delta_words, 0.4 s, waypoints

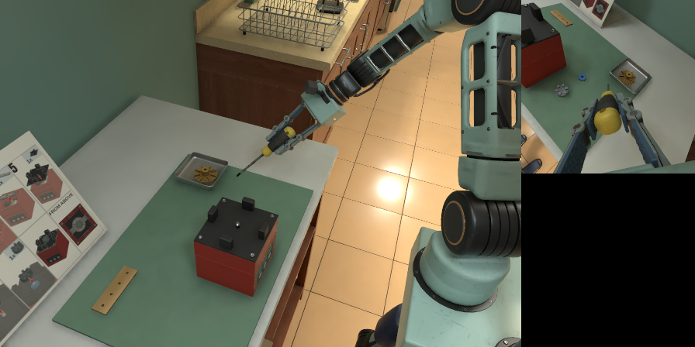R 79 685 887, -68 72 -11, -52 -37 77, 31. Base. Camera 855, 3 67 74, 100 -5 0

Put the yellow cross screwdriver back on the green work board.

R right 32 down 73 near 3 tipnear 13 cw 29 tipleft 31 close 31
